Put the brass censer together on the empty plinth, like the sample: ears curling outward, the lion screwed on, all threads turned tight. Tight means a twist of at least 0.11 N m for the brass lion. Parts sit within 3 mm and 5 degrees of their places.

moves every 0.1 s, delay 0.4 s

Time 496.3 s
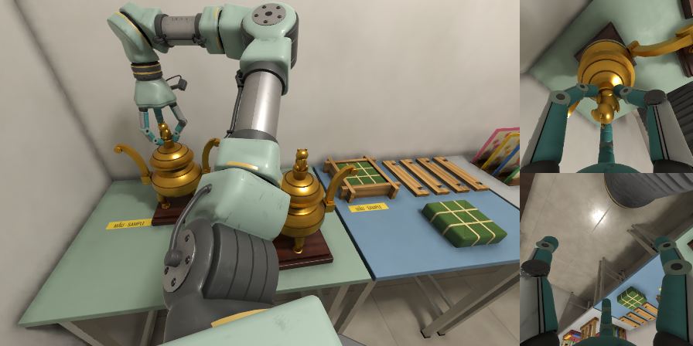C537 R604556250500600500471500596142t500418647i571541647m429541647e601513181 L436564377500600500600500500026t500520645i518488646m481489646e503508358 E574537

L499505499500577500500
L499505500499577500500t500480489i475518483m526515483
L499505499499577500500t500479489m527515483
L500504499499577500500i474518482m527516482
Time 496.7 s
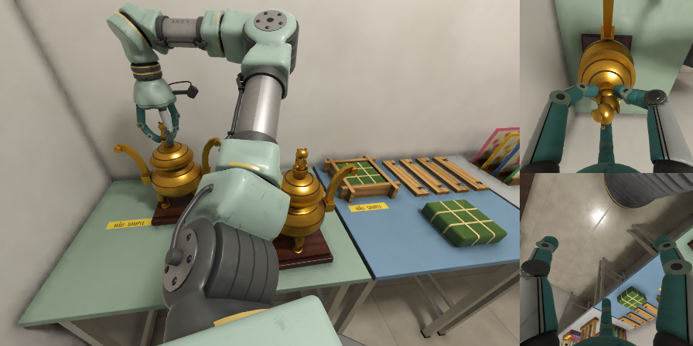C537 R604555250500600500471500596142t500418647i571541647m429541647e601513182 L436564377500600501563501422026t500520645i518489645m482489645e503510359 E574537

L500504499500575500500t500477488i473518481m528516482
L499504499500565499500m528516481
L499504499500553499500
L499504499500543500500i474520482m529515481
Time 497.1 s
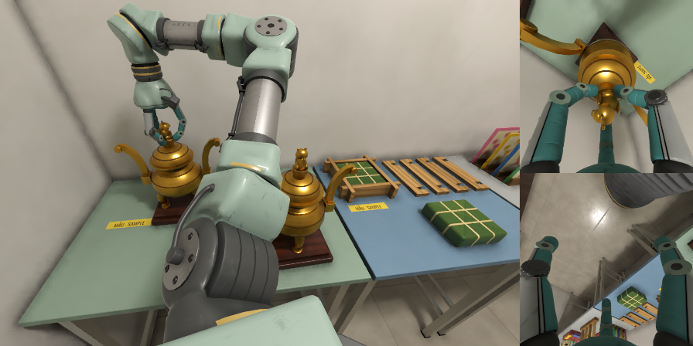C537 R604555250500600500471500596142t500418647i571541647m429541647e601513182 L436564378500600501469500405026t500521645i518489645m482489645e503512360 E574537

L499504500500538500500i475521482m530515481
L499504500500530500500
L499499499500492500500
Lt500476487i477522482m531513481
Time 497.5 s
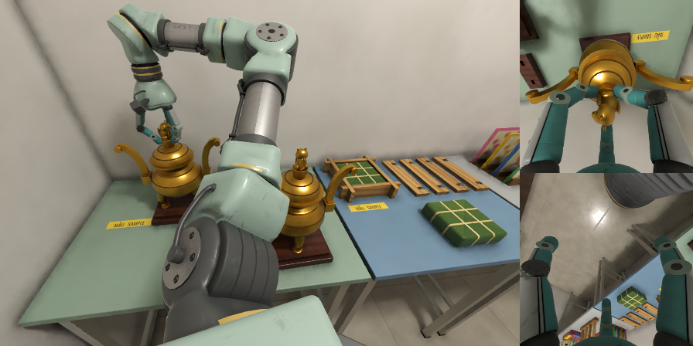C537 R604555250500600500471500596142t500418647i571541647m429541647e601513182 L436564378500600500412500453026t500521645i516488645m481491645e503514361 E574537

hold
hold
L500500498500498499500
Lt500485493i483513490m518510490
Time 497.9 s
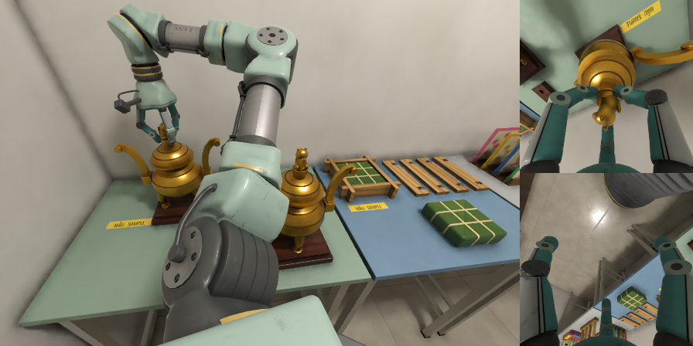C537 R604555250500600500471500596142t500418647i571541647m429541647e601513182 L436564378500600500401500485026t500521645i515487644m480492645e503515362 E574537

L500499498t500497499i497502499m503502499
Lt500501500i501499500m499500500
L499498498t500502500i502499500m498499500
L499495498t500503500i502498500m498498500
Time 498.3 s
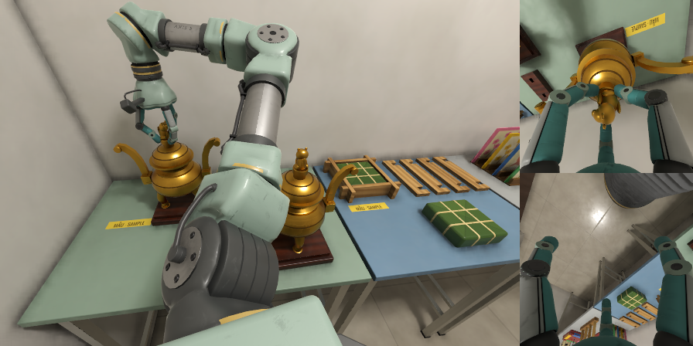C537 R604555250500600500471500596142t500418647i571541647m429541647e601513181 L436564377499600501405500468025t500521645i518490645m483489645e503514361 E574537

L499487498500499500500t500506500i506497500m495497500
L499474498500497500500t500515501i513492501m486492501
L499455499500496500500t500516501i515491501m484492501
L503443492500494499500i512493501
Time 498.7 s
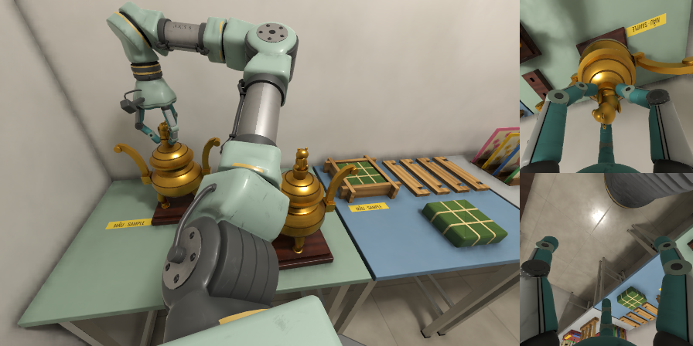C537 R604555250500600500471500596142t500418647i571541647m429541647e601513181 L436564377500600500406500467031t500524646i520489645m480488646e503514361 E574537

L512442474500494500500t500506500
L521453456500494500500m497498500
L528469445500495500500
L528483448
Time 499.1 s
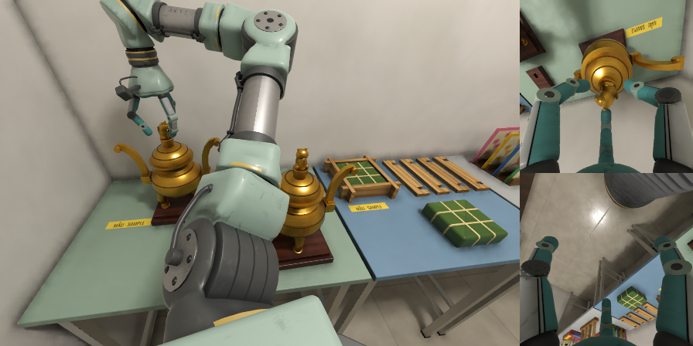C537 R604555250500600500471500596142t500418647i571541647m429541647e601513181 L436555377500600500407500464061t500539647i533481646m467481647e502510359 E574537

L522493459499498499500
L513497473499498499500
L506498486
L501499493
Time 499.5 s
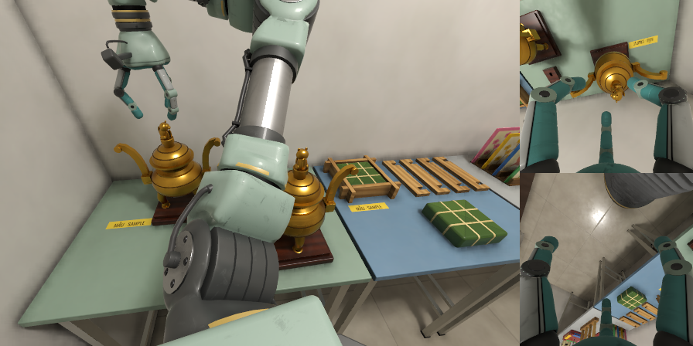C537 R605555250500600500471500596142t500418647i571541647m429541647e601513181 L442541367500600500409500459070t500543647i537479647m463479647e507499351 E574537

L500499497500500500500
hold
hold
hold
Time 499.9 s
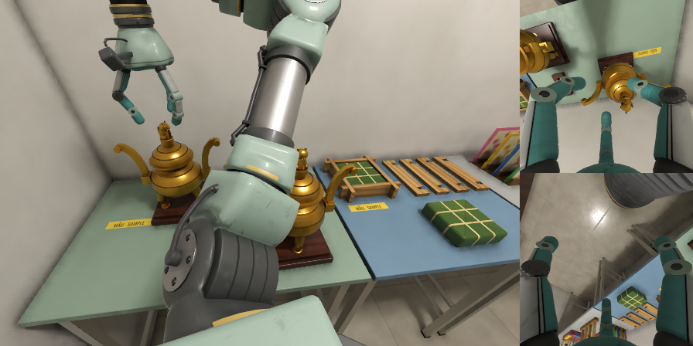C537 R604555250500600500471500596142t500418647i571541647m429541647e601513182 L448539356501600500410501457070t500543647i537479647m463478647e513499348 E574537

hold
hold
hold
hold
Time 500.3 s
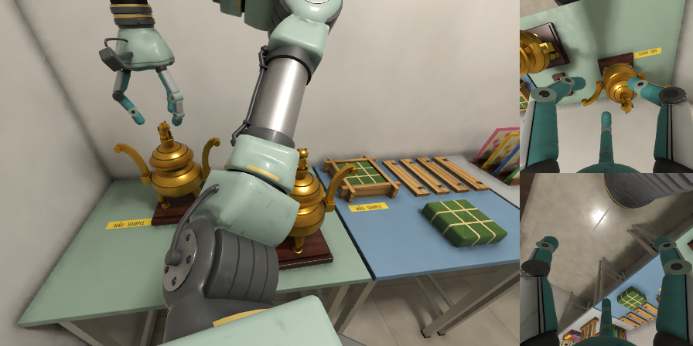C537 R604555250500600500471500596142t500418647i571541647m429541647e601513182 L448539356501600500410501457070t500543647i537479647m463478647e514499348 E574537

hold
hold
hold
hold
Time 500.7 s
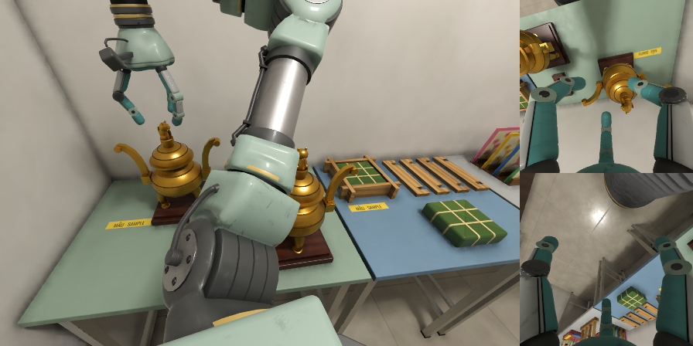C537 R604555250500600500471500596142t500418647i571541647m429541647e601513181 L448539356501600500410501457070t500543647i537479647m463478647e514499348 E574537

hold
hold
hold
hold
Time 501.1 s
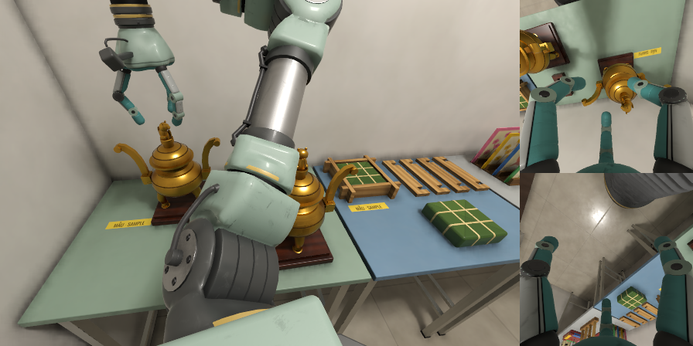C537 R604555250500600500471500596142t500418647i571541647m429541647e601513181 L448539356501600500410501457070t500543647i537479647m463478647e514499348 E574537

done
